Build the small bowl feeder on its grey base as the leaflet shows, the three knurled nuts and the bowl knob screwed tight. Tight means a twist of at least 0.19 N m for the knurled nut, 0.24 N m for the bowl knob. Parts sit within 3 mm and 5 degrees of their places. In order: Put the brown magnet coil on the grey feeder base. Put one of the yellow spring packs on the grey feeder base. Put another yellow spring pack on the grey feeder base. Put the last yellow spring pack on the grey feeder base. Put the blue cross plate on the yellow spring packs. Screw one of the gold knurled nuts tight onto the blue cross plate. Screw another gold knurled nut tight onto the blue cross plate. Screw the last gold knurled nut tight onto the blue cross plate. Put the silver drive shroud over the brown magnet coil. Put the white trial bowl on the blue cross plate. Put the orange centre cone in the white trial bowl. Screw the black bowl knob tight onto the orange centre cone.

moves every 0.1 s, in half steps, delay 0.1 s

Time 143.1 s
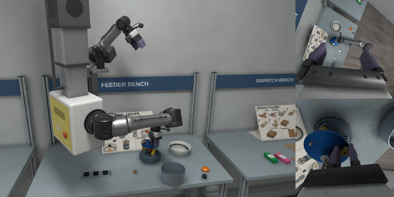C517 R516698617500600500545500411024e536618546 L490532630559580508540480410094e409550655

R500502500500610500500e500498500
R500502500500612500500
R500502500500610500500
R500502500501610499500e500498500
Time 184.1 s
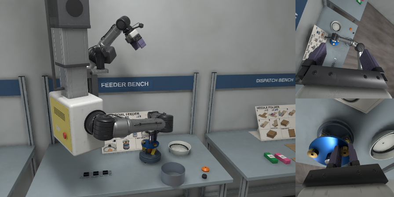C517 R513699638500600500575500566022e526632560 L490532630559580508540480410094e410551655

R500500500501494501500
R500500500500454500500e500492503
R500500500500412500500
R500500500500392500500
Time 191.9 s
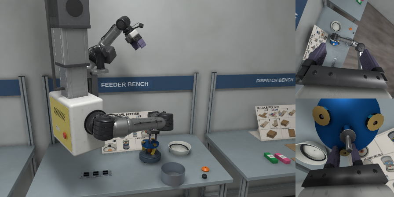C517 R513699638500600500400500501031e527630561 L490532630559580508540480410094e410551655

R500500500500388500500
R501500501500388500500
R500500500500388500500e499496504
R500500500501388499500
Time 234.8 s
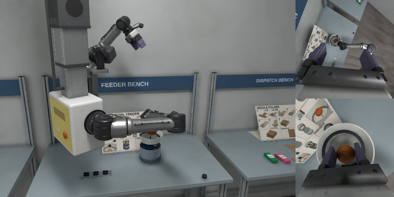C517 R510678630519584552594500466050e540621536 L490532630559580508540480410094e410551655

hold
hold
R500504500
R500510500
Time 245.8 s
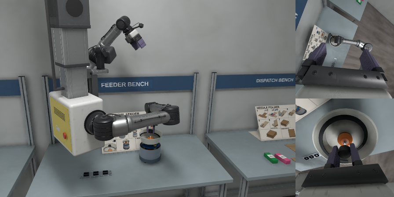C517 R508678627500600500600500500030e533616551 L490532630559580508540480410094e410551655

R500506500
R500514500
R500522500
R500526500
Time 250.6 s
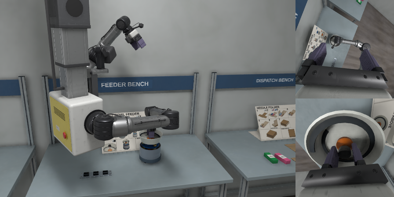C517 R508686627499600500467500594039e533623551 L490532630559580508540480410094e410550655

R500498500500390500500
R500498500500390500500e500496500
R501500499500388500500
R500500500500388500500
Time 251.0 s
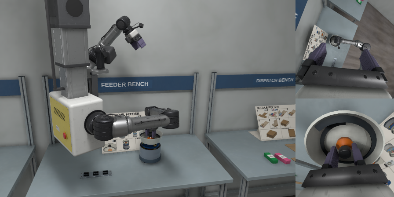C517 R508685627500600500408500539039e533622551 L490532630559580508540480410094e410551655

R500502500500388500500e500494500
R500500500501388501500
R501498501501388501500
R500500500500388500500e500496500
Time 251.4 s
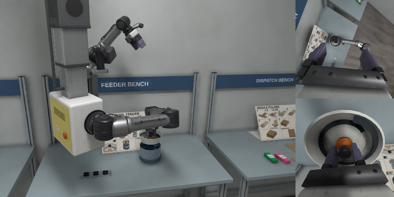C517 R508685627499600500410499457039e533621551 L490532630559580508540480410094e410551655

R499500501501390499500
R499500501501390499500
R500500500500388500500e500498500
R500500500500388500500
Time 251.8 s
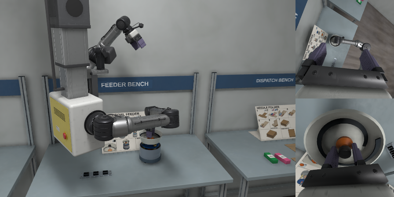C517 R508686627500600500471500404039e533621551 L490532630559580508540480410094e410551654

R500500500500388500500
R500500500500388500500e500496500
R500500500500390500500
R500498500500390500500
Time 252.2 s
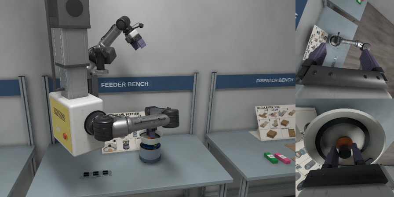C517 R508685627500600500552500415039e533621552 L490532630559580508540480410094e410551654

R500500500500388500500e499494501
R500500500501388501500
R501500501501396501461
R501504499500436500500
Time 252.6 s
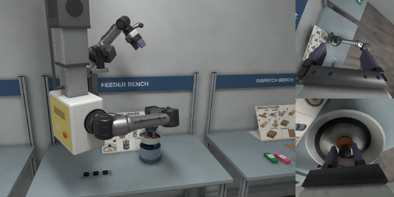C517 R508685627500600500598500480039e533620552 L490532630559580508540480410094e409550655

R500502500500476500500
hold
hold
hold
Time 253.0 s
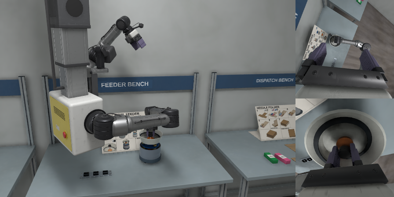C517 R508686627500600500600500500030e533621552 L490532630559580508540480410094e409550655

hold
R500500500500546500500
R500500500500594500500e501494499
R500500500500610500500
R500500500500610500500
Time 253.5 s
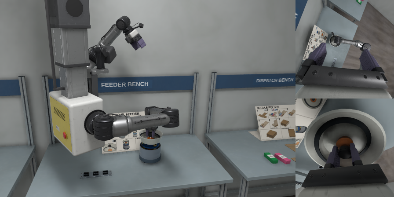C517 R508686627500600500590500457030e533620552 L490532630559580508540480410094e410551655

R500500500500610500500
R500500500500612500500e500498500
R500500500500612500500
R500500500500610500500
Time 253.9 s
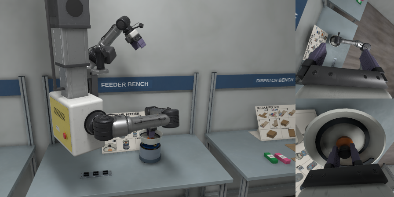C517 R508686627500600500529500404030e533621551 L490532630559580508540480410094e410551655

R500500500499610501500e500502500
R501500499499610501500
R500500500500612500500
R500500500499612501500e500500500
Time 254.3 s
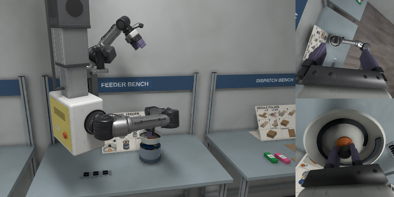C517 R508686627500600500450500414030e533621551 L490532630559580508540480410094e410550655

R500500500499610501500
R501500499499610501500
R501500499499612501500e500502500
R500500500499612501500
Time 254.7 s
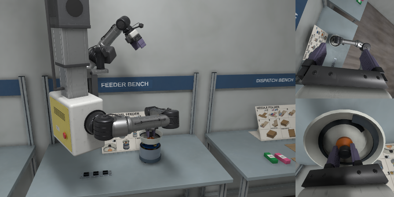C517 R508686627500600500402500479030e533622551 L490532630559580508540480410094e410551655

R500500500499610501500
R500500500499610501500e500500500
R500500500499610501500
R500500500500610500500
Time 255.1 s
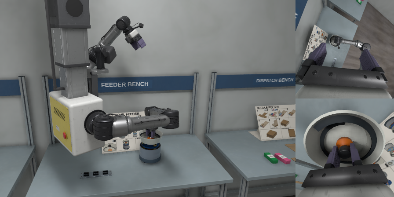C517 R508686627500600500419500558030e533622551 L490532630559580508540480410094e410551655

R500500500500612500500e500502500
R500500500500612500500
R500500500500610500500
R500500500500610500500e500500500
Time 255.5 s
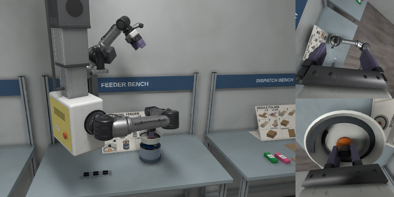C517 R508686627500600500489500599030e533623551 L490532630559580508540480410094e410551655

R500500500500610500500
R500500500500604500515
R500500500500570500509
R500500500500532500500
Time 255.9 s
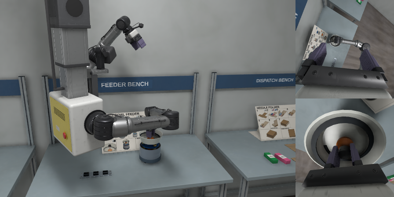C517 R508686627500600500561500579030e533623551 L490532630559580508540480410094e410551655

R500500500500510500500
R500500500500494500500
R500500500500454500500
R500500500500412500500e499492504
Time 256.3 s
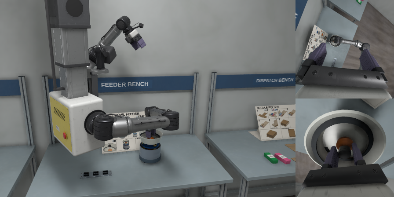C517 R508686627500600500562500578039e533624551 L490532630559580508540480410094e410551655

R500500500500392500500
R500500500500388500500
R500500500500388500500e500496500
R500500500500388500500
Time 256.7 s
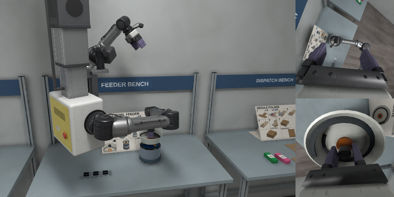C517 R508686627500600500488500599039e533623551 L490532630559580508540480410094e410551655

R500500500500388500500
R500500500500388500500e500498500
R500500500500388500500
R500500500500390500500e500494500
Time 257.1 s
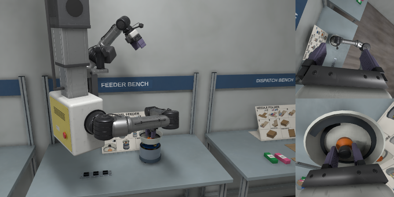C517 R508686627500600500418500557039e533623551 L490532630559580508540480410094e410550655

R500500500500390500500
R500498500500388500500
R500500500500388500500e501492499
R500500500500388500500
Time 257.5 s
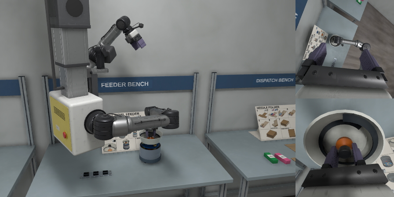C517 R508686627500600500403500477039e533622551 L490532630559580508540480410094e409550655

R500498500500388500500
R500498500500390500500e500496500
R500502500500390500500
R500500500500388500500
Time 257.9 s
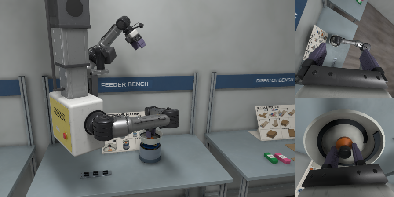C517 R508686627500600500452500412039e533621551 L490532630559580508540480410094e410551654

R500500500500388500500e500498500
R500500500500390500500
R500500500500390500500
R500500500500388500500e500496500
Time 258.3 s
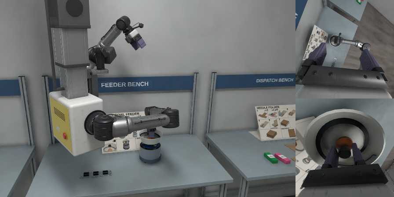C517 R508686627500600500533500405039e533621552 L490532630559580508540480410094e410551655

R500500500500388500500
R501500501500388500500
R500500500500388500500e500496500
R500500500501396501461
